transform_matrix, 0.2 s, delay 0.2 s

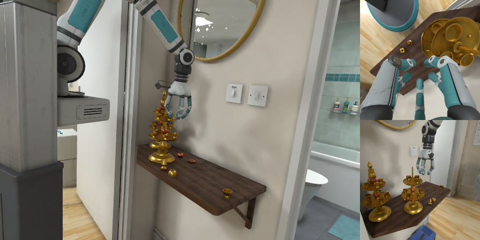R 435 -234 253, 4 8 -100, 91 -41 0, 41, tips 0 -29 147, 27 -9 146, 17 23 147, -17 23 147, -27 -9 146. Base. Camera -397 -694 384, 87 46 -16, 48 -87 9
matrix: 0.404 0.914 0.040 0.435 0.910 -0.406 0.080 -0.234 0.089 0.004 -0.996 0.253; gripper: 0.041; thumb: 0.000 -0.029 0.147; index: 0.027 -0.009 0.146; middle: 0.017 0.023 0.147; ring: -0.017 0.023 0.147; little: -0.027 -0.009 0.146
base: 0.000 0.000 0.000

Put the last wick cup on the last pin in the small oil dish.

matrix: 0.407 0.913 0.028 0.399 0.911 -0.408 0.061 -0.313 0.067 0.000 -0.998 0.211; thumb: 0.000 -0.028 0.147; ring: -0.017 0.023 0.146
